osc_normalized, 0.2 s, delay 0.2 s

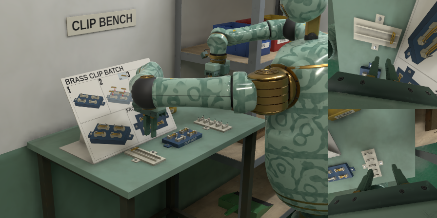R 561 -208 131, 0 -1 -100, 1 -100 1, 52. L 561 175 63, 0 0 -100, 100 1 0, 19. Base. Camera -453 1203 661, 64 -69 -33, -73 -68 0

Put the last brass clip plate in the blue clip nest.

[0.000, 0.000, 0.000, 0.000, 0.000, 0.000, 0.05, 0.034, 0.129, -0.051, 0.000, 0.000, 0.000, 0.65, 0.000, 0.000, 0.000]
